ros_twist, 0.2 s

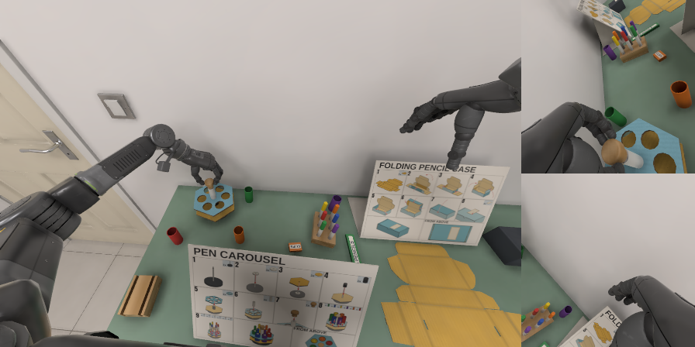R 405 -300 459, 0 0 -100, 97 26 0, 96, tips 15 -12 123, 21 106 124, 4 106 125, -13 107 122, -28 104 102. L 512 235 174, 0 0 -100, -28 96 0, 31, tips 16 -24 124, 24 -70 125, 6 -70 125, -10 -43 56, -22 -42 51. Base. Head 5 46. Camera 73 7 690, 69 6 -72, 9 -100 0

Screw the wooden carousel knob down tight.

right_twist: {linear: {x: -0.002, y: 0.002, z: 0.001}, angular: {x: 0.00, y: 0.00, z: 0.00}}
right_gripper: {position: 0.096}
right_thumb: {thumb_x: 0.000, thumb_y: 0.000, thumb_z: 0.000}
right_index: {index_x: 0.000, index_y: 0.000, index_z: 0.000}
right_middle: {middle_x: 0.000, middle_y: 0.000, middle_z: 0.000}
right_ring: {ring_x: 0.000, ring_y: 0.000, ring_z: 0.000}
right_little: {little_x: 0.000, little_y: 0.000, little_z: 0.000}
left_twist: {linear: {x: -0.003, y: 0.003, z: 0.000}, angular: {x: 0.00, y: -0.01, z: 1.64}}
left_gripper: {position: 0.037}
left_thumb: {thumb_x: -0.001, thumb_y: 0.007, thumb_z: 0.000}
left_index: {index_x: 0.000, index_y: -0.006, index_z: 0.000}
left_middle: {middle_x: 0.000, middle_y: -0.006, middle_z: 0.000}
left_ring: {ring_x: 0.000, ring_y: 0.000, ring_z: 0.000}
left_little: {little_x: -0.001, little_y: 0.003, little_z: 0.005}
cmd_vel: {linear: {x: 0.000, y: 0.000}, angular: {z: 0.00}}
head: {pan: 0.00, tilt: 0.00}
